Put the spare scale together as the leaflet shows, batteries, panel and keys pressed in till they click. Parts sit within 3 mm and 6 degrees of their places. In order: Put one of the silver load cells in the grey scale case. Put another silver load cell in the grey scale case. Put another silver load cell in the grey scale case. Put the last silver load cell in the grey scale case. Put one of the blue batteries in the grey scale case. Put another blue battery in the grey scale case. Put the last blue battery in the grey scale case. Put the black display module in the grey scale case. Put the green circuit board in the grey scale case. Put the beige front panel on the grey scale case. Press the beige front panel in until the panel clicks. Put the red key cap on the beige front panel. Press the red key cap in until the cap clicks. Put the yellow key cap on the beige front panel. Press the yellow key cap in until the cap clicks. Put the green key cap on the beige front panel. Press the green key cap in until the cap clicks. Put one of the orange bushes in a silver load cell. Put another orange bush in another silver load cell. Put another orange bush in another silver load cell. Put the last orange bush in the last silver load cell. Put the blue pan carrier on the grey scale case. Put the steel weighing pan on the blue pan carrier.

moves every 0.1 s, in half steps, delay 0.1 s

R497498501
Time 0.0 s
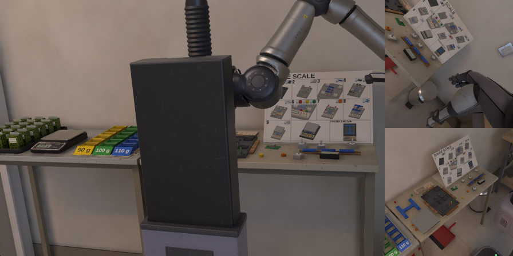C515 R646591586500600500531500595080t513490603i518589604m503590605r489590602e583502567

hold
Ri501500500r500491501
Rm501500500r500464495
Ri502500500m502500500r502446473
Rr502455456
Rr502478459
Rr501496477
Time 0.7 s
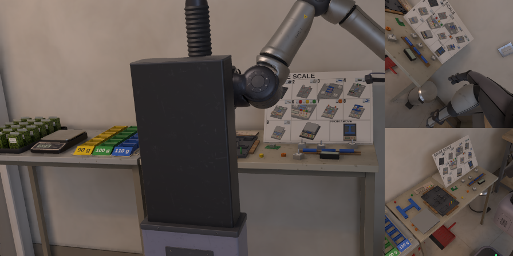C515 R646591586500600500531500595080t513490603i519589604m505590605r491538580e583502567

hold
Rr500500497
B503504500
B509514501
R496498503 B518527501
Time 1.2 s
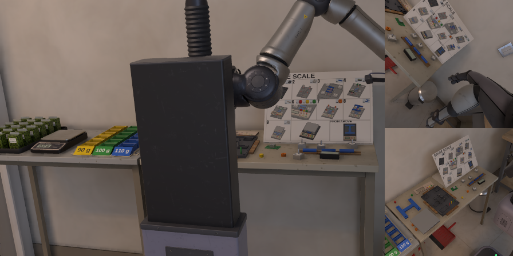C515 R646591586500600500531500595080t513489603i520589604m505590605r491534556e583502568

B526538502
B531546502
B533549503
B531546502
B527539502
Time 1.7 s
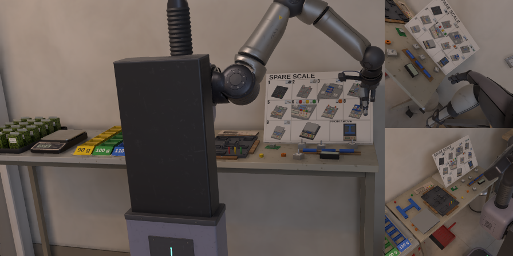C515 R631590606500600500531500595080t513489603i520589604m505590605r491534555e568502587

B519528501
B510515501
hold
hold
hold
